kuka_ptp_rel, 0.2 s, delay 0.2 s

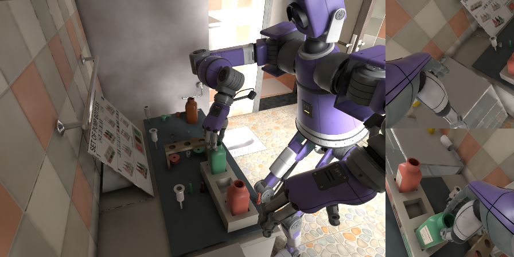R joints 104 36 -81 127 51 -78 62, 442 2 993, 1 1 -100, 87 49 1, 27, tips 14 25 124, 23 67 125, 6 67 125, -10 43 56. L joints 112 80 -65 95 99 -76 -12, 492 393 1124, 0 0 -100, -89 46 0, 96, tips 15 12 123, 21 -106 124, 4 -106 125, -13 -107 122. Torso joints 436. Base. Camera 744 548 1497, -30 -76 -57, -92 40 -5

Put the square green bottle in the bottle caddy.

R: PTP_REL {A1 -0.61, A2 0.04, A3 -0.38, A4 -0.09, A5 -0.84, A6 0.35, A7 0.05}
R: GRIP(11.6)
